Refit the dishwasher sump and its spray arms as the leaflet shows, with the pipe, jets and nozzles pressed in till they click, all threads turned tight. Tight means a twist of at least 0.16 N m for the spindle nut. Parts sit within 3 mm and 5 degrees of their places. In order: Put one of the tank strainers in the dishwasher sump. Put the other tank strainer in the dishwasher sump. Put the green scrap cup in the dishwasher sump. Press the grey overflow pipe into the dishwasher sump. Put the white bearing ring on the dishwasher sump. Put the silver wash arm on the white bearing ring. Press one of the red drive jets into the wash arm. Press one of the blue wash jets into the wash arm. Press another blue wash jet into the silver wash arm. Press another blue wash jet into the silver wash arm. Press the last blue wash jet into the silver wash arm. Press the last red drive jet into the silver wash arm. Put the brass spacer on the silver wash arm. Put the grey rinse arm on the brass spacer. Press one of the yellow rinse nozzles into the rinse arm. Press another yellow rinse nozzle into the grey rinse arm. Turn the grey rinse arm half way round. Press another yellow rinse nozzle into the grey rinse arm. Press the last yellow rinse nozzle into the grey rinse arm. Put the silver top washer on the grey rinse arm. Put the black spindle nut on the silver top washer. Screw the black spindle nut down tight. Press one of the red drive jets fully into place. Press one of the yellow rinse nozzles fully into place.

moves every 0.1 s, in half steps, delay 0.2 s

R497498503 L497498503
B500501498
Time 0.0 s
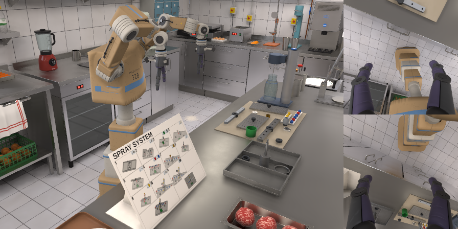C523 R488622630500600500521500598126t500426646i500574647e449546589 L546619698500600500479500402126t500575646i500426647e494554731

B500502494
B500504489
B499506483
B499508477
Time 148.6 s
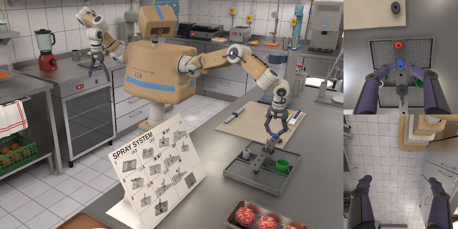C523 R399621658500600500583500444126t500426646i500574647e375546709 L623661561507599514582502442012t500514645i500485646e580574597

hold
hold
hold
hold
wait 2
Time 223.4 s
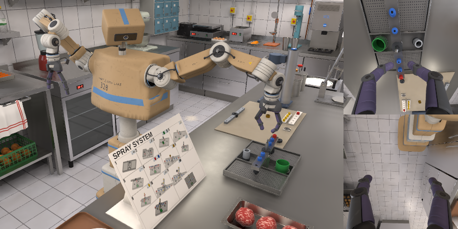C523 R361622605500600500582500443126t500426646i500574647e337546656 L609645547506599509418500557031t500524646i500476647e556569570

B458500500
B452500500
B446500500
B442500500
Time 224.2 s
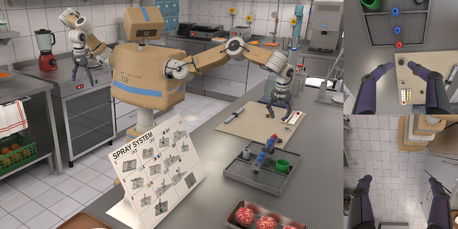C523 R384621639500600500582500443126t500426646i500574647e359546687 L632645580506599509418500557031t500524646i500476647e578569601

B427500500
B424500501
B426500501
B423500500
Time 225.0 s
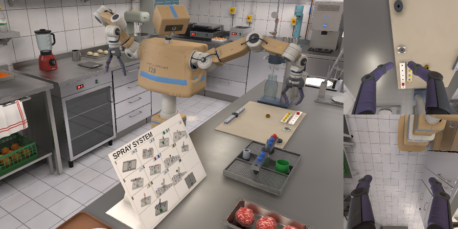C523 R420621690500600500582500443126t500426646i500574647e394546738 L668645632506599508418500557031t500524646i500476647e613569652

B436500500
B438500500
B444500500
B448500500
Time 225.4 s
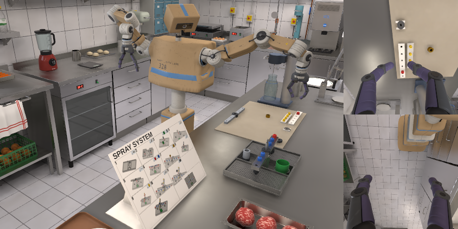C523 R436621713500600500582500443126t500426646i500574647e410546762 L684645655506599509418500557031t500524646i500476647e630569676

B454501500
B459501500
B465500500
B473499500
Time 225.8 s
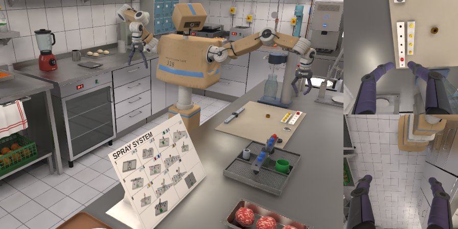C523 R448621730500600500582500443126t500426646i500574647e423546780 L696645672506599508418500557031t500524646i500476647e642569694

B479500500
B486500500
B493500500
hold
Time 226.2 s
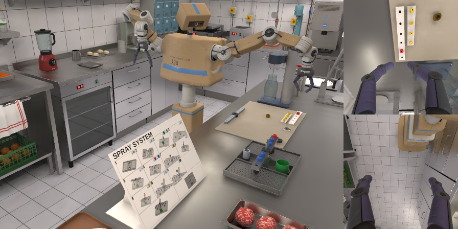C523 R454621740500600500582500443126t500426646i500574647e430546790 L703645682506599508418500557031t500524646i500476647e650569704

hold
hold
hold
hold
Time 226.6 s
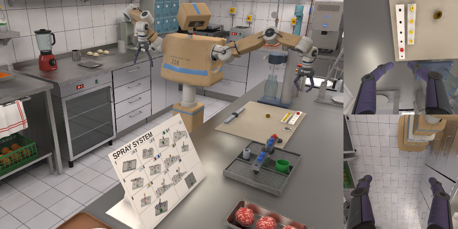C523 R455622740500600500582500443126t500426646i500574647e431546791 L703645682506599509418500557031t500524646i500476647e651569705

L501516507
L502538510
L503564514
L504578517
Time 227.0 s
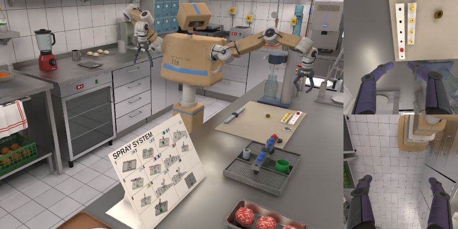C523 R455622740500600500582500443126t500426646i500574647e431546791 L703648682506599509418500557031t500524646i500476647e651569706

L505588519
L506588518498500499500
L504584517
L503576514
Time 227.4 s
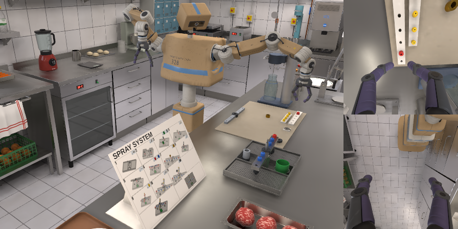C523 R455621740500600500582500443126t500426646i500574647e431546791 L704665685505599509418500557031t500524646i500476647e656578710

L502556510
L500538506
L498528504
L498522504
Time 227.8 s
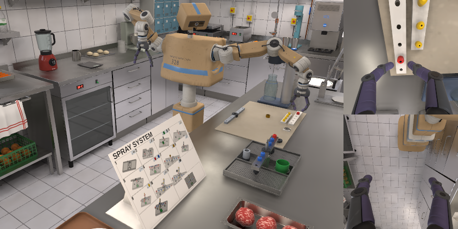C523 R455621740500600500582500443126t500426646i500574647e431546791 L705680687505600508418500557031t500524646i500476647e659587712

L499510502
hold
hold
hold
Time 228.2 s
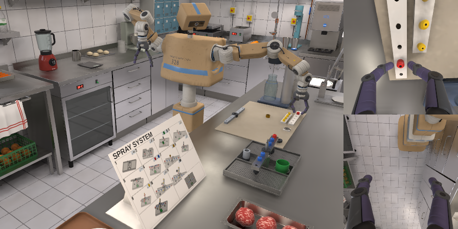C523 R455621740500600500582500443126t500426646i500574647e431546791 L705684687506600508418500557031t500524646i500476647e660590712

hold
L501498503t500495500i500505500
L501500503
Lt500495500i500505500
Lt500495500i500505500
Lt500495500i500505500
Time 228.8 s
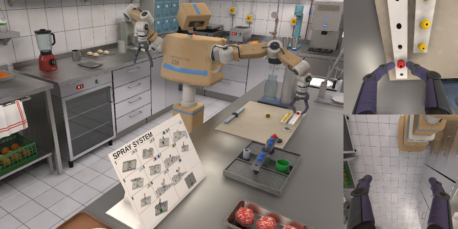C523 R455622740500600500582500443126t500426646i500574647e431546791 L705685687506600508418500557023t500519646i500480647e660590711

Lt500495500i500505500
Lt500499499i500502499
Lt500492496i500513494
Lt500484492i500524488
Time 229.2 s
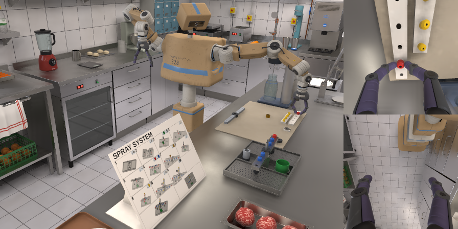C523 R455622740500600500582500443126t500426646i500574647e431546791 L705685687506600508418500557016t500516647i500484647e660590711

Lt500478490i500531484
L499494502t500479490i500529485
L499488502
L501482503
L499476502
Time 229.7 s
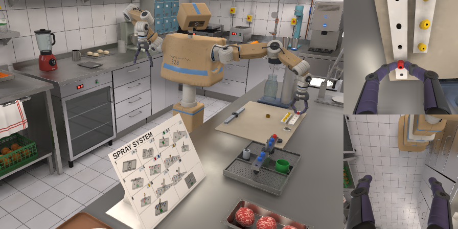C523 R455622740500600500582500443126t500426646i500574647e431546791 L705685687506600508418500557012t500514645i500486646e660590711

L498464499499500502500
L492448492497500503500
L480428470494500504500
L465412444490500509500
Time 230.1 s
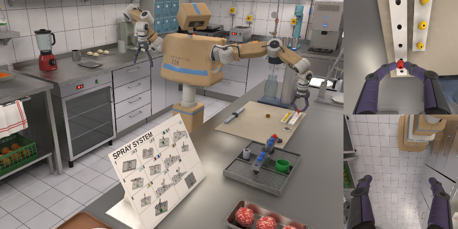C523 R455621740500600500582500443126t500426646i500574647e431546791 L705680687505600508418500557012t500514645i500486646e659588711

L457402428486500512500
L454400420485500511500
L454404420485502511500
L457414428485502511500e469462461
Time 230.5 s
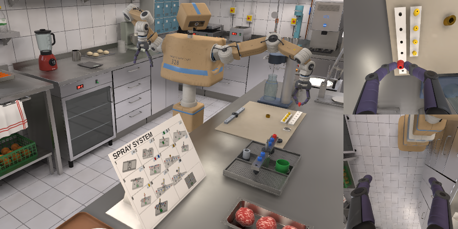C523 R455622740500600500582500443126t500426646i500574647e431546791 L699663676501600501418500557012t500514645i500486646e656579709

L467438449487500510500
L477456467491500507500
L489476485
hold
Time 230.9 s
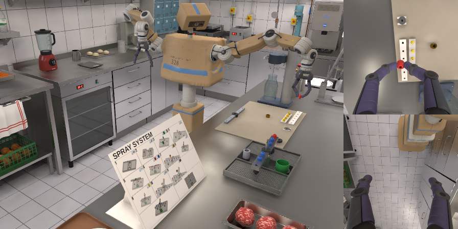C523 R455622740500600500582500443126t500426646i500574647e431546791 L691646661494599492419500558012t500514645i500486646e650571702

hold
hold
hold
hold
L500496504
